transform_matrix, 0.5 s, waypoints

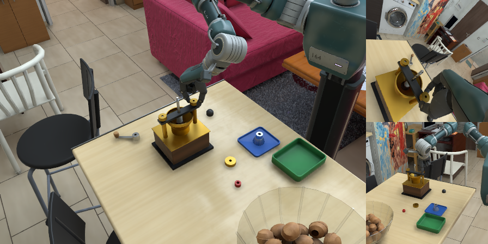R 512 -175 171, -1 -1 -100, 36 -93 0, 9, tips 16 30 124, 15 64 125, 6 44 72, -10 40 64, -21 39 58. Camera 1013 424 796, -45 -59 -67, -76 65 -7
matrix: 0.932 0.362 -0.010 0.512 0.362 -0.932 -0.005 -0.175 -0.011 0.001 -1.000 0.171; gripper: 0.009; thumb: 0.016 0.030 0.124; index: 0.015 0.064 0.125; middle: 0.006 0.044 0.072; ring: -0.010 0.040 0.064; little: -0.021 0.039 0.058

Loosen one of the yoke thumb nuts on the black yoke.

matrix: 0.120 0.993 -0.011 0.512 0.993 -0.120 -0.008 -0.176 -0.009 -0.010 -1.000 0.170; gripper: 0.000; thumb: 0.016 0.048 0.118; index: 0.018 0.046 0.119; middle: 0.006 0.044 0.067; ring: -0.010 0.040 0.059; little: -0.021 0.039 0.054
